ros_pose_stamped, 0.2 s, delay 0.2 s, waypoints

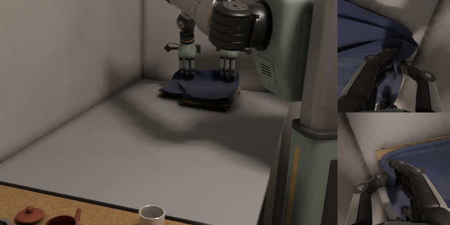R 659 -18 872, 12 -9 -99, -77 62 -15, 5, tips 0 -16 144, 23 -1 145, 0 7 148, -23 2 146. L 748 132 866, 26 -16 -95, 86 -42 30, 4, tips 0 17 143, 23 3 145, 0 -5 147, -23 0 144. Base. Camera -1022 703 1311, 91 -25 -32, -26 -97 3
right_pose: {position: {x: 0.6586, y: -0.0176, z: 0.8717}, orientation: {x: -0.431, y: 0.899, z: -0.068, w: 0.035}}
right_gripper: {position: 0.0052}
right_thumb: {thumb_x: 0.0000, thumb_y: -0.0160, thumb_z: 0.1437}
right_index: {index_x: 0.0230, index_y: -0.0012, index_z: 0.1448}
right_middle: {middle_x: 0.0000, middle_y: 0.0069, middle_z: 0.1476}
right_ring: {ring_x: -0.0230, ring_y: 0.0015, ring_z: 0.1458}
left_pose: {position: {x: 0.7477, y: 0.1317, z: 0.8664}, orientation: {x: 0.840, y: 0.521, z: 0.068, w: 0.139}}
left_gripper: {position: 0.0045}
left_thumb: {thumb_x: 0.0000, thumb_y: 0.0169, thumb_z: 0.1428}
left_index: {index_x: 0.0230, index_y: 0.0034, index_z: 0.1451}
left_middle: {middle_x: 0.0000, middle_y: -0.0053, middle_z: 0.1467}
left_ring: {ring_x: -0.0230, ring_y: 0.0001, ring_z: 0.1444}
base: {forward: 0.0000, left: 0.0000, turn_left: 0.000}

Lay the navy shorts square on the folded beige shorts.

right_pose: {position: {x: 0.6711, y: -0.0251, z: 0.8557}, orientation: {x: -0.439, y: 0.895, z: -0.072, w: 0.039}}
right_gripper: {position: 0.0004}
right_thumb: {thumb_x: 0.0000, thumb_y: 0.0093, thumb_z: 0.1305}
right_index: {index_x: 0.0230, index_y: -0.0111, index_z: 0.1394}
right_middle: {middle_x: 0.0000, middle_y: -0.0120, middle_z: 0.1385}
right_ring: {ring_x: -0.0230, ring_y: -0.0107, ring_z: 0.1388}
left_pose: {position: {x: 0.7602, y: 0.1243, z: 0.8504}, orientation: {x: 0.841, y: 0.514, z: 0.076, w: 0.152}}
left_gripper: {position: 0.0000}
left_thumb: {thumb_x: 0.0000, thumb_y: -0.0052, thumb_z: 0.1320}
left_index: {index_x: 0.0230, index_y: 0.0141, index_z: 0.1382}
left_middle: {middle_x: 0.0000, middle_y: 0.0107, middle_z: 0.1390}
left_ring: {ring_x: -0.0230, ring_y: 0.0099, ring_z: 0.1387}
base: {forward: 0.0000, left: -0.0001, turn_left: 0.000}
